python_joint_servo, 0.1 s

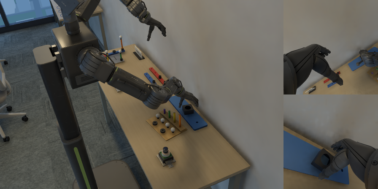R joints 48 27 -79 72 18 -60 81, 585 -154 62, -1 0 -100, 96 -29 -1, 81, tips 12 -11 103, 18 89 104, 3 89 105, -10 90 102, -24 87 86. L joints 135 16 -114 110 90 -67 93, 474 -15 482, 0 0 -100, -100 0 0, 81, tips 13 10 103, 18 -89 104, 3 -90 105, -11 -90 102, -24 -88 86. Torso joints 877. Base. Camera -116 -1227 1079, 29 76 -58, 90 -42 -9
right.servo_j([0.846, 0.464, -1.385, 1.264, 0.313, -1.049, 1.418])
right.gripper.move(0.081)
right.move_thumb(0.012, -0.011, 0.103)
right.move_index(0.018, 0.089, 0.104)
right.move_middle(0.003, 0.089, 0.105)
right.move_ring(-0.010, 0.090, 0.102)
right.move_little(-0.024, 0.087, 0.086)
left.servo_j([2.355, 0.272, -1.991, 1.923, 1.567, -1.168, 1.623])
left.gripper.move(0.081)
left.move_thumb(0.013, 0.010, 0.103)
left.move_index(0.018, -0.089, 0.104)
left.move_middle(0.003, -0.090, 0.105)
left.move_ring(-0.011, -0.090, 0.102)
left.move_little(-0.024, -0.088, 0.086)
torso.move(0.877)
base.move(0.000, 0.000, 0.000)

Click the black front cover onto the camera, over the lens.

right.servo_j([0.820, 0.426, -1.389, 1.177, 0.285, -0.990, 1.427])
right.move_middle(0.003, 0.090, 0.105)
right.move_little(-0.024, 0.088, 0.086)
